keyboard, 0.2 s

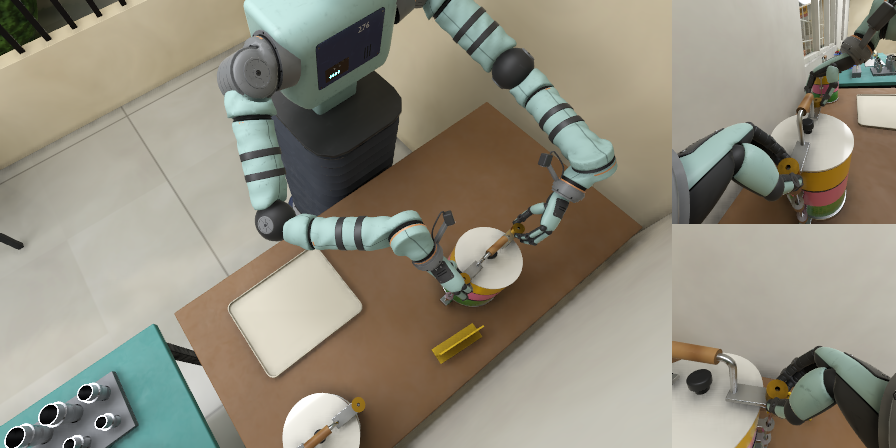R 233 819 243, 50 84 20, 36 0 -93, 18, tips 12 24 104, 17 55 105, 4 54 104. L 377 818 362, -54 84 5, 9 0 100, 18, tips 13 -24 104, 14 -54 104, 3 -55 104. Base. Camera 1020, -5 90 43, 100 6 0

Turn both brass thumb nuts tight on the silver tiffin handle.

R> s1 e1 x15 L> d1 e1 x15 thumb -1 0 0 middle 0 -1 1
